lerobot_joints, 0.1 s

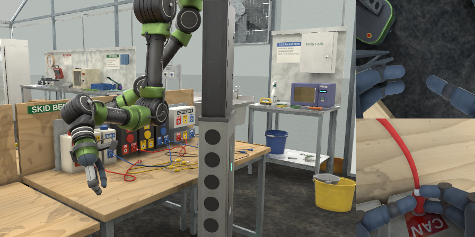R joints -22 29 40 -19 -82 -37, 576 -32 48, 21 23 -95, 37 88 30, 5, tips 0 -8 125, 12 13 130, -12 16 130. L joints 75 -1 105 -35 -80 -146, 94 623 203, -23 -11 -97, -42 91 0, 27, tips 0 23 130, 12 -22 131, -12 -21 131. Torso joints 830. Base. Camera -365 1404 546, 28 -95 -16, -96 -29 0
{"right_j1.pos": -22.1, "right_j2.pos": 28.7, "right_j3.pos": 39.6, "right_j4.pos": -19.1, "right_j5.pos": -82.2, "right_j6.pos": -37.4, "right_grip.pos": 4, "right_thumb_x.pos": 0.0, "right_thumb_y.pos": -7.7, "right_thumb_z.pos": 124.9, "right_index_x.pos": 11.5, "right_index_y.pos": 12.9, "right_index_z.pos": 129.6, "right_middle_x.pos": -11.5, "right_middle_y.pos": 16.2, "right_middle_z.pos": 129.9, "left_j1.pos": 74.6, "left_j2.pos": -1.2, "left_j3.pos": 105.0, "left_j4.pos": -35.2, "left_j5.pos": -79.8, "left_j6.pos": -146.4, "left_grip.pos": 21, "left_thumb_x.pos": 0.0, "left_thumb_y.pos": 22.6, "left_thumb_z.pos": 129.8, "left_index_x.pos": 11.5, "left_index_y.pos": -21.8, "left_index_z.pos": 130.8, "left_middle_x.pos": -11.5, "left_middle_y.pos": -21.3, "left_middle_z.pos": 130.9, "t1.pos": 829.5, "forward.pos": 0.0, "left.pos": 0.0, "turn_left.pos": 0.0}

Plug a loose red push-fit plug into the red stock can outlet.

{"right_j1.pos": -22.6, "right_j2.pos": 26.1, "right_j3.pos": 44.4, "right_j4.pos": -18.9, "right_j5.pos": -84.2, "right_j6.pos": -36.9, "right_grip.pos": 0, "right_thumb_x.pos": 0.0, "right_thumb_y.pos": 2.4, "right_thumb_z.pos": 118.6, "right_index_x.pos": 11.5, "right_index_y.pos": 0.4, "right_index_z.pos": 122.8, "right_middle_x.pos": -11.5, "right_middle_y.pos": 4.6, "right_middle_z.pos": 123.6, "left_j1.pos": 74.6, "left_j2.pos": -1.2, "left_j3.pos": 104.9, "left_j4.pos": -35.1, "left_j5.pos": -79.8, "left_j6.pos": -146.4, "left_grip.pos": 22, "left_thumb_x.pos": 0.0, "left_thumb_y.pos": 22.5, "left_thumb_z.pos": 130.0, "left_index_x.pos": 11.5, "left_index_y.pos": -22.1, "left_index_z.pos": 130.4, "left_middle_x.pos": -11.5, "left_middle_y.pos": -21.4, "left_middle_z.pos": 131.2, "t1.pos": 829.5, "forward.pos": 0.7, "left.pos": -0.3, "turn_left.pos": -0.1}
